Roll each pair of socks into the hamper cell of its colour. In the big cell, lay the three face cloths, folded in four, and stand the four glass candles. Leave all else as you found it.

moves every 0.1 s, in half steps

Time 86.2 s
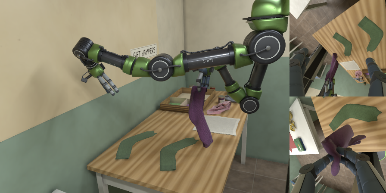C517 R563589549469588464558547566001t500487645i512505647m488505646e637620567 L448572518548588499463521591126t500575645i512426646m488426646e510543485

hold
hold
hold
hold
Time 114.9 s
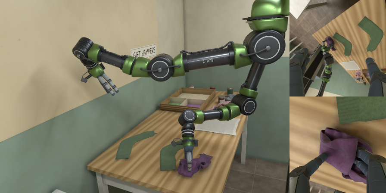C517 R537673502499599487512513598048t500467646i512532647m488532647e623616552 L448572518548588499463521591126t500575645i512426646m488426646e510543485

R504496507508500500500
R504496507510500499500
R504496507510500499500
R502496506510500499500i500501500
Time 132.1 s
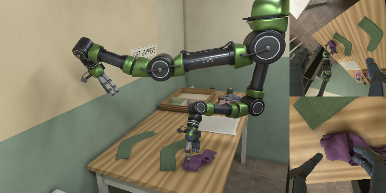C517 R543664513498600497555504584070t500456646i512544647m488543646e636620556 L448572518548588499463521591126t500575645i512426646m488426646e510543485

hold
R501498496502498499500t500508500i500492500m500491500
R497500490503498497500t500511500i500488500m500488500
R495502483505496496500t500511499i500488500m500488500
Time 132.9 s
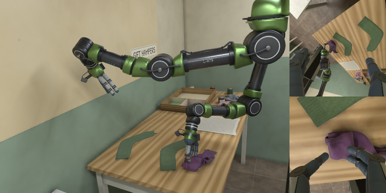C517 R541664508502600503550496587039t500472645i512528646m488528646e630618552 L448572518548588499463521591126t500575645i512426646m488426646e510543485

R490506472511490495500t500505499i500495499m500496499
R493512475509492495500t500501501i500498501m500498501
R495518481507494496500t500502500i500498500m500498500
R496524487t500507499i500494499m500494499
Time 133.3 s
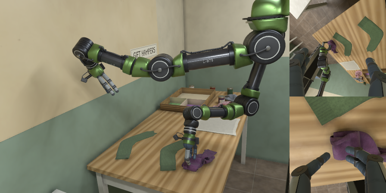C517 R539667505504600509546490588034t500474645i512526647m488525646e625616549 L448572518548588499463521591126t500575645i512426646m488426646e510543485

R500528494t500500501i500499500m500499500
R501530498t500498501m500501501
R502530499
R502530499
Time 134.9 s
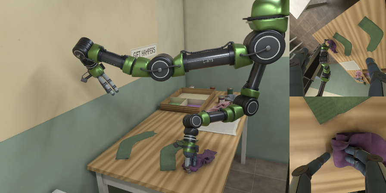C517 R539676504505599509546490588032t500475646i512524646m488525646e624616548 L448572518548588499463521591126t500575645i512426646m488426646e510543485

R506500507t500505500i500496501m500496501
R506500507504500499500t500505500i500494500m500495500
R506500507503500497500t500505500i500494500m500495500
R506500507505500496500t500505500i500494500m500495500
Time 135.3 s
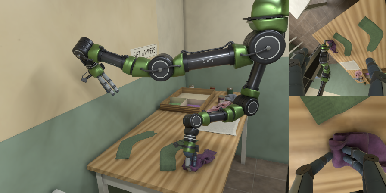C517 R539676505505599511546488588020t500481646i512518647m488519647e624616548 L448572518548588499463521591126t500575645i512426646m488426646e510543485

R506502507505500496500t500505500i500494500m500495500
R505502505505500496500t500505500i500494500m500495500
R505500505507500496500t500506500i500494500m500495500
R505500505509500495500t500506500i500494500m500494500
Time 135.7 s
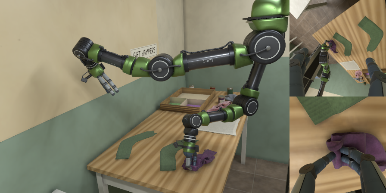C517 R540676506507599514545484588009t500487646i512513647m488514647e623616548 L448572518548588499463521591126t500575645i512426646m488426646e510543485

R506500507511500495500t500506500i500493500m500494500
R506502507513500494500t500506499i500493499m500494499
Rt500506499i500492499m500493499
Rt500502499i500492499m500493499
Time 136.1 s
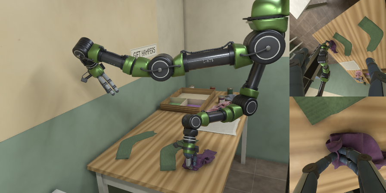C517 R540676507510597520545477587001t500491646i512509648m488510647e622615547 L448572518548588499463521591126t500575645i512426646m488426646e510543485

Ri500497499m500493499
Rm500492499
R502502501m500492499
Rt500508497i500493497m500494497
Rt500517492i500486494m500487493
Rt500525486i500479490m500481489
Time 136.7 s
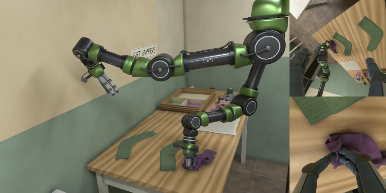C517 R540676507511597521545476586000t500491646i512507647m488507647e621615546 L448572518548588499463521591126t500575645i512426646m488426646e510543485

Rt500526485i500478489m500479489
hold
Rm500479489
R502500501
R505496503496500501500
R505488505493502504500
R508478508487502506500
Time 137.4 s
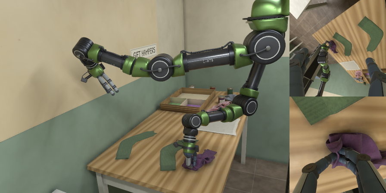C517 R541675507510598519545478587000t500492645i512507647m488507647e622615547 L448572518548588499463521591126t500575645i512426646m488426646e510543485

R510470512482504509500
R513466515480504510500
R515464517479506512500
R518466520475506513500
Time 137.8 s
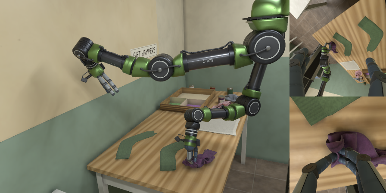C517 R542670509504600508548491587000t500492645i512507647m488507647e628618551 L448572518548588499463521591126t500575645i512426646m488426646e510543485

R519468524471506516500
R522470525470508519500
R522472527470508519500
R525476528470508519500
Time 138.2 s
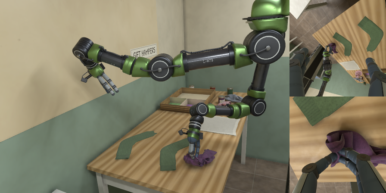C517 R545666513495600492552510585000t500492645i512507647m488506647e638621556 L448572518548588499463521591126t500575645i512426646m488426646e510543485

R525478530468508519500
R528484532468508519500
R528490534468508519500
R530496533469508521500
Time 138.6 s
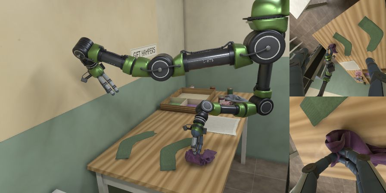C517 R549663517483595475553530579000t500492645i512506647m488506647e651622561 L448572518548588499463521591126t500575645i512426646m488426646e510543485

R531500535471508521500
R531502535471508521500
R530504533469508521500
R530508531469510523500
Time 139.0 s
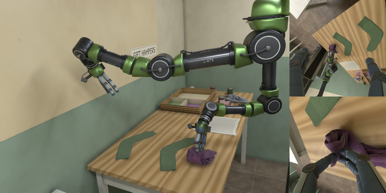C517 R553663522471587461551549571000t500492645i512506647m488506647e663622562 L448572518548588499463521591126t500575645i512426646m488426646e510543485

R527514530469510523500
R527518528469510523500
R524520526469508523500
R520518521473508522500
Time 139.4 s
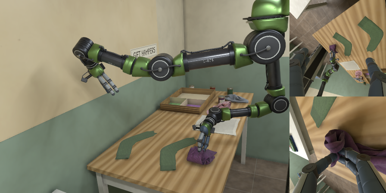C517 R557666526459575448547566558000t500492645i512506647m488506647e673621561 L448572518548588499463521591126t500575645i512426646m488426646e510542485

R517514518478506519500
hold
hold
hold
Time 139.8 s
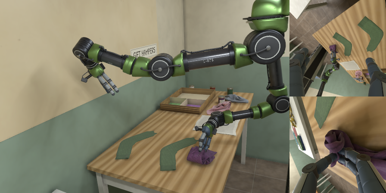C517 R558667528453568444544573552000t500492645i512506647m488506647e675620559 L448572518548588499463521591126t500575645i512426646m488426646e510542485

hold
R502500499
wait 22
R502498501t500521488i500482491m500484491
R505498503t500509495i500494496m500495496
Rt500494499i500508499m500508499
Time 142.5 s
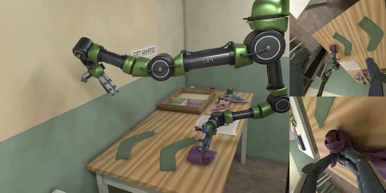C517 R558667528453568444544573552000t500492645i512507647m488507646e675620559 L448572518548588499463521591126t500575645i512426646m488426646e510542485

R505498503t500488500i500512499m500513500
R505498503t500486501i500513500m500513501
R505496505t500491501i500508501m500509501
Rt500497501m500503501
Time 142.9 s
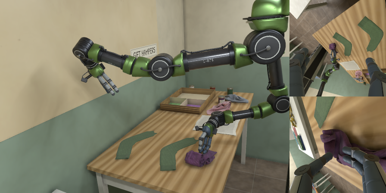C517 R559667528453568444544573552023t500479645i512519647m488520647e676620559 L448572518548588499463521591126t500575645i512426646m488426646e510542485

Rt500501500
R503498503t500501500m500499500
R503498503i500499500
hold
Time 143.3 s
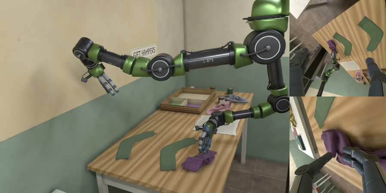C517 R559667529453568444544573552023t500479645i512519647m488519647e676620559 L448572518548588499463521591126t500575645i512426646m488426646e510542485

hold
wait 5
R508496506502500499500t500493500i500508500m500507500
R514494513503500497500t500486500i500514500m500514500
R521490523507500494500
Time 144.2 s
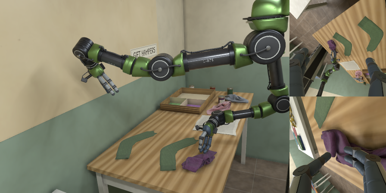C517 R560667530453569445544572553034t500473646i512525647m488525647e677620559 L448572518548588499463521591126t500575645i512426646m488426646e510542485

R527486530510500493500
R528480532513500488500
R524476526518500484500
R516470518524500481500
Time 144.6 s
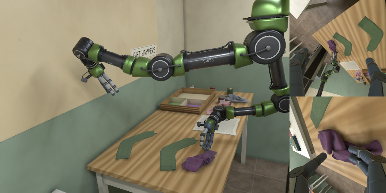C517 R563664534458575449548566557050t500466645i512533647m488533647e680619557 L449572518548588499463521591126t500575645i512426646m488426646e510542485

R511468509527500478500
R505466505530500475500
R502466499532500474500
R496468495532500474500
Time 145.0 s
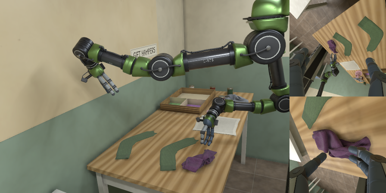C517 R565660536469587462556549567050t500466645i512533647m488533647e678619559 L448572518548588499463521591126t500575645i512426646m488426646e510542485

R490472486532502474500
R483478478532502474500
R477484471532502474500
R474488466532500474500
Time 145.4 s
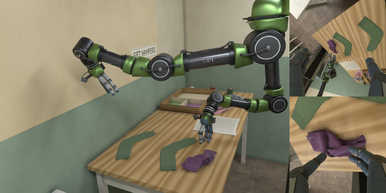C517 R563656533482596479562528574050t500466645i512533647m488533647e669621562 L448572518548588499463521591126t500575645i512426646m488426646e510542485

R473490462532500474500
R470492459532500474500
R470492459530500475500
R475492463525500478500
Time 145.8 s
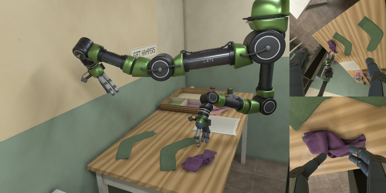C517 R558655527496600496564506577050t500466645i512533647m488533647e653622561 L448572518548588499463521591126t500575645i512426646m488426646e510543485

R482494472520500482500
R489494482514500490500
R496496493
hold
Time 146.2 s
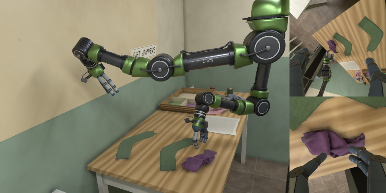C517 R555655524504600505564493576050t500466645i512533647m488533647e644621558 L448572518548588499463521591126t500575645i512426646m488426646e510543485

hold
hold
hold
R499500496t500496500i500504500m500504500
R495502491500498500500t500488500i500513500m500512500
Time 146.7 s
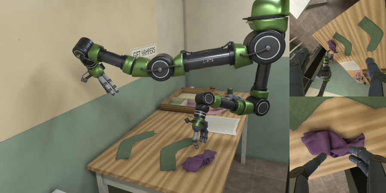C517 R555655524504600506564493576051t500465645i512533647m488534647e644621558 L448572518548588499463521591126t500575645i512426646m488426646e510543485

R490504486500496500500t500480500i500521500m500520500
R486504481500494500500t500475500i500525500m500525500
R486506479500494500500t500477500i500521500m500524500
R485506475500492500500i500515499m500516499
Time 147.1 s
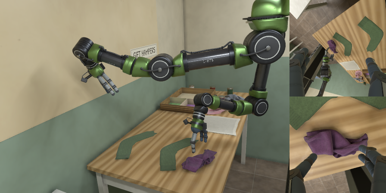C517 R553655521504600506562493578104t500439646i512559648m488560648e641621557 L448572518548588499463521591126t500575645i512426646m488426646e510543485

R483506476500492500500
R483506476500492500500m500502499
R483506478500492500500
R483504478500492500500
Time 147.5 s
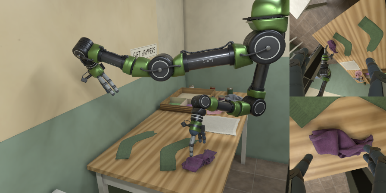C517 R550657517504600506559492581118t500432646i512567647m488567647e638620556 L448572518548588499463521591126t500575645i512426646m488426646e510543485

R483506476
R483506476502494499500
R483506476502492499500
R483508478500492500500
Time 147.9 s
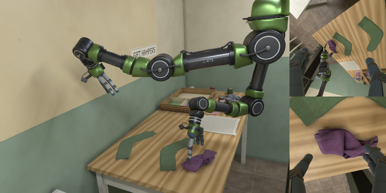C517 R547658513505600507555491583118t500432646i512567647m488567647e634619554 L448572518548588499463521591126t500575645i512426646m488426646e510543485

R483510478500492500500
R486514479500492500500
R489518484
R493522490
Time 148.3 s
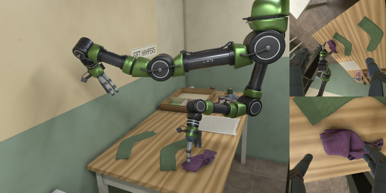C517 R544660510505600508552491585118t500432646i512567647m488567646e630618552 L448572518548588499463521591126t500575645i512426646m488426646e510543485

R498528494
R501530498
R502530499
R502530501
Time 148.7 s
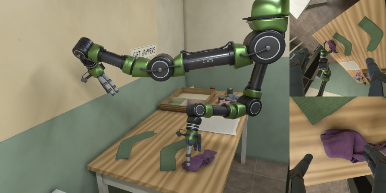C517 R543665509505600508551491585118t500432646i512567647m488567646e630618552 L448572518548588499463521591126t500575645i512426646m488426646e510543485

R502530501
R502532501
R502532501
R502530501
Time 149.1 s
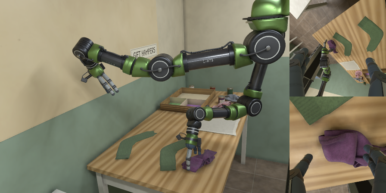C517 R543670509505600508551491585118t500432646i512567647m488567646e630618552 L448572518548588499463521591126t500575645i512426646m488426646e510543485

R502526499
R502520499
R502512499
hold
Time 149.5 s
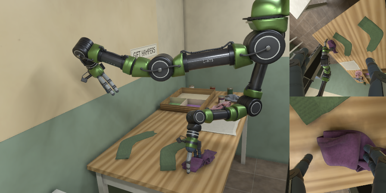C517 R543674509505600508551491585118t500432646i512567647m488567646e631618552 L448572518548588499463521591126t500575645i512426646m488426646e510543485

hold
hold
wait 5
R501498498t500508500i500492500m500491500
R498498492t500512500i500488500m500488500
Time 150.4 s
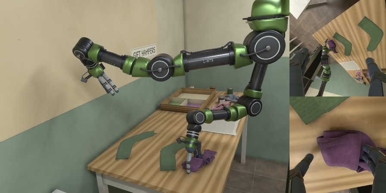C517 R543674509504600508551491585109t500436646i512562647m488562647e631618552 L448572518548588499463521591126t500575645i512426646m488426646e510543485

R495500489502500499500t500511500i500488500m500488500
R495500489t500511500i500488500m500488500
R495500489t500511500i500488500m500488500
R495498489502500499500t500511500i500488500m500488500
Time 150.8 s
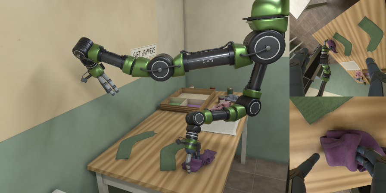C517 R542674507505600508551490585080t500450646i512547647m488547647e629618551 L448572518548588499463521591126t500575645i512426646m488426646e510543485

R494498487t500511500i500488500m500488500
R494498487501500498500t500511500i500489500m500489500
R496500487503500497500t500509500i500495500m500495500
R497500488t500505500i500495500m500495500
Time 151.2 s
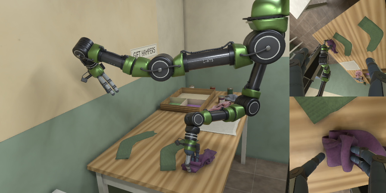C517 R541674505506599510551488585058t500462646i512537647m488537647e626617549 L448572518548588499463521591126t500575645i512426646m488426646e510543485

R495500489t500502499i500498500m500498500
R495500489502500499500t500506498i500493499m500493499
R495500489504500499500t500503500i500498500m500499500
R494500487t500500501
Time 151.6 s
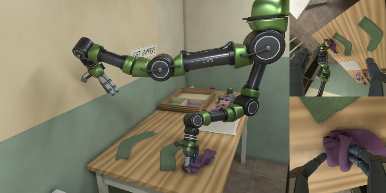C517 R540674503507599511551487585049t500467645i512533646m488533646e624616548 L448572518548588499463521591126t500575645i512426646m488426646e510543485

R494498487504500499500t500498501
R494500487i500501500
R496498487503500497500
R497500488
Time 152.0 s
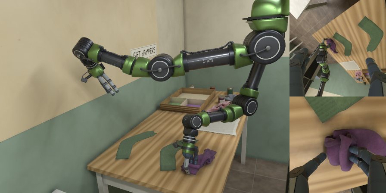C517 R539675501508599513551484585052t500465646i512534647m488534647e622615546 L448572518548588499463521591126t500575645i512426646m488426646e510543485

R494498487503500497500
R495500489504500499500
R495500489506500498500
R494500487506500498500
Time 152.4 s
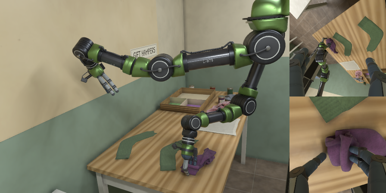C517 R537675499509598516551482584053t500465646i512534647m488535647e619613544 L448572518548588499463521591126t500575645i512426646m488426646e510543485

R494498487505500496500
R496500487505500496500
hold
R499498496
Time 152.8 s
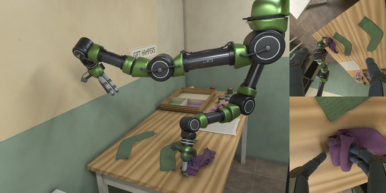C517 R536675497511598518550478584053t500465646i512534647m488535647e616611542 L448572518548588499463521591126t500575645i512426646m488426646e510543485

hold
hold
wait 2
R502500501495500504500
R503502503490500507500
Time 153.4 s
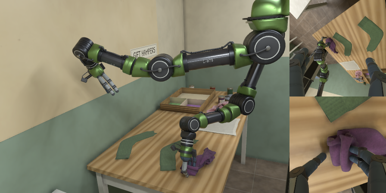C517 R536675497511598518550479584053t500465646i512534647m488535647e616611542 L448572518548588499463521591126t500575645i512426646m488426646e510543485

R505504505486500508500
R505504505486500508500
R505502503490500507500
hold
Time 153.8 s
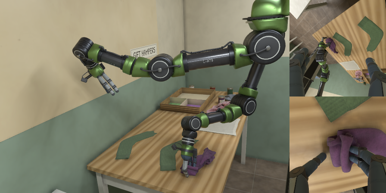C517 R536676498507599511551487585053t500465646i512534646m488535647e620614544 L448572518548588499463521591126t500575645i512426646m488426646e510543485

hold
hold
hold
hold
Rt500505500i500496500m500496500
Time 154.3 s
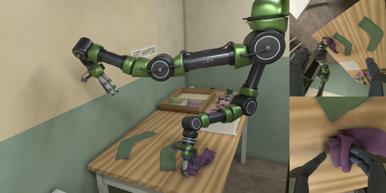C517 R536676498506599510551488585052t500465646i512534646m488535647e620614545 L448572518548588499463521591126t500575645i512426646m488426646e510543485

R502498499502500499500i500495500m500495500
Rt500505500i500495500m500495500
R501498498503500497500t500506500i500495500m500495500
R502500499503500497500t500506500i500495500m500495500
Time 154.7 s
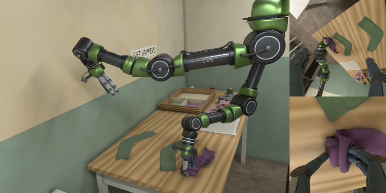C517 R536676498507599512551487585040t500472646i512529647m488529647e620614544 L448572518548588499463521591126t500575645i512426646m488426646e510543485

R500500500503500497500t500506500i500495500m500495500
R500500500505500496500t500506500i500495500m500495500
R501498498505500496500t500506500i500495500m500495500
R501500498505500496500t500506500i500495500m500495500
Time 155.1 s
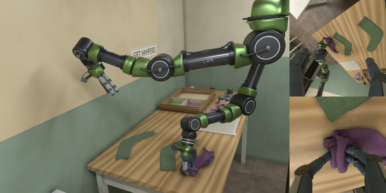C517 R536676497509599514551483584028t500479646i512524647m488524647e618613543 L448572518548588499463521591126t500575645i512426646m488426646e510543485

R501500498507500496500t500506500i500495500m500495500
R501500498507500496500t500506500i500495500m500495500
R501498498509500495500t500506500i500495500m500494500
R502500499509500495500t500506500i500495500m500494500
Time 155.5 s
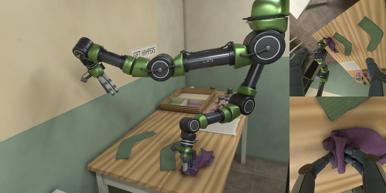C517 R536676497512598518550478584017t500486646i512520647m488520647e616611541 L448572518548588499463521591126t500575645i512426646m488426646e510543485

R500498500511500495500t500506500i500494500m500494500
R499500498512500492500t500506500i500494500m500494500
R501500498516500491500t500507499i500494499m500493499
R501500498520500490500t500507499i500493499m500493499
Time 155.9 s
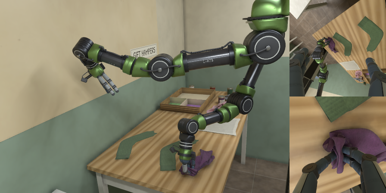C517 R536676497516595526549470582009t500491647i512516647m488516648e612609539 L448572518548588499463521591126t500575645i512426646m488426646e510543485

R501500498521500488500t500503499i500493499m500492499
Ri500493499m500497499
Rt500507497i500495498m500494497
Rt500514494i500490496m500489495
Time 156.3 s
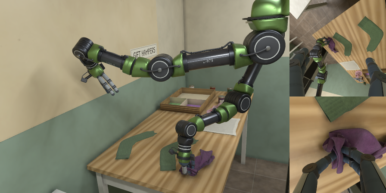C517 R536676497520592533548461579007t500491646i512515648m488515648e608605535 L448572518548588499463521591126t500575645i512426646m488426646e510543485

R502498501502500499500t500519491i500486494m500485494
Rt500519491i500485494m500484494
R502498499t500518491
hold
